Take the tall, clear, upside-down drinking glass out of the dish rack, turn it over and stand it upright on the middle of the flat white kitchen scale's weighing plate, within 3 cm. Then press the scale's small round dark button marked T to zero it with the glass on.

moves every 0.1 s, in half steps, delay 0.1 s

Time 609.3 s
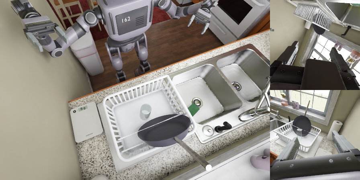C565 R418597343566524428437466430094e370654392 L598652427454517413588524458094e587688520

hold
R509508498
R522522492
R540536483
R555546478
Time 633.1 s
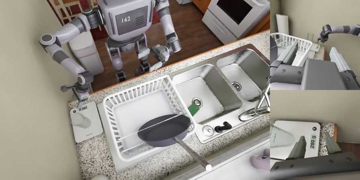C565 R405685311448578466443499582054e382631379 L509641351418500443443500582094e566685439

R464540466495512505479e516508489
R469534469e512510490
R476526477500500500500
R485516483
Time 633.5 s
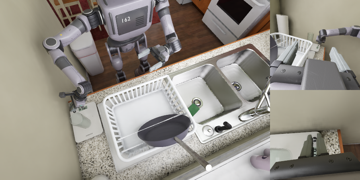C565 R396693304441574469453500588003e386634376 L509641351418500443443500582094e566685439

R494508491
hold
R500500500
hold
hold
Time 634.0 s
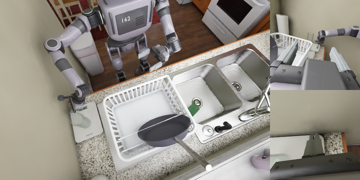C565 R394696302441574468453500588002e386635375 L509641351418500443443500582094e566685439

hold
R500502500
R500508500
R500510500
R500512500
R500512500
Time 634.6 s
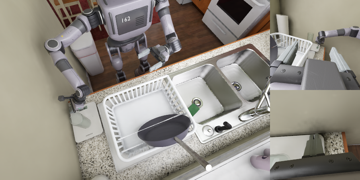C565 R394697302441574468453500588002e386635375 L509641351418500443443500582094e566685439

R500510500
R500510500
R500512500
R500514500
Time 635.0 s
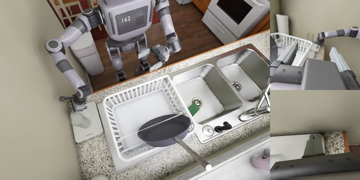C565 R394699302441574468453500588002e387636375 L510641351418500443443500582094e566685439

R500500500
hold
hold
hold
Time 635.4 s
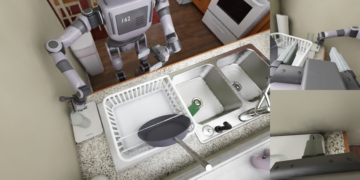C565 R394699302441574468453500588002e387636375 L509641351418500443443500582094e566685439

R500502500
hold
R502494500
R505480503
R513462509
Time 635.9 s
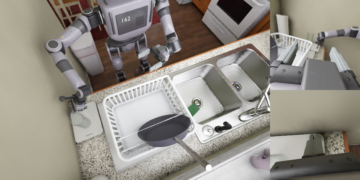C565 R395698302441574468453500588002e387636375 L509641351418500443443500582094e566685439

R521448516
R528444526500500500540
R534448533500500500540
R536456536500500500540
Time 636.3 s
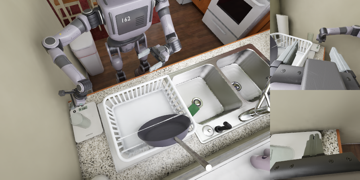C565 R401686307441574468453500588002e385632377 L509641351418500443443500582094e566685439

R532464533502500500540
R527472528502502500540
R520478520500502500540
R513486515500500500540
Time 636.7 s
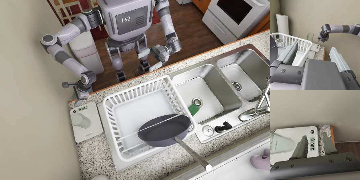C565 R407679313441574469453500588042e385630377 L509641351418500443443500582094e566685439

R507494507500500500540
R502498502500500500531
hold
hold
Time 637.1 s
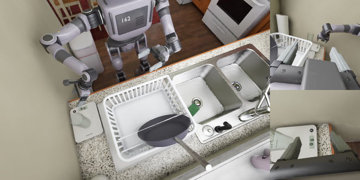C565 R408678315441574468453500588082e384629377 L509641351418500443443500582094e566685439

hold
hold
hold
hold
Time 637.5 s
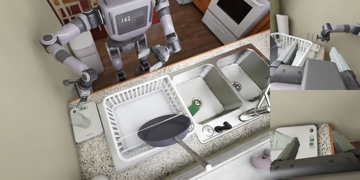C565 R408678315441574468453500588094e384629377 L509641351418500443443500582094e566685439

hold
hold
hold
hold
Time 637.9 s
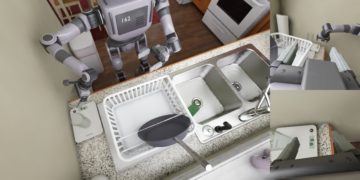C565 R408678315441574468453500588094e384629377 L509641351418500443443500582094e566685439

done
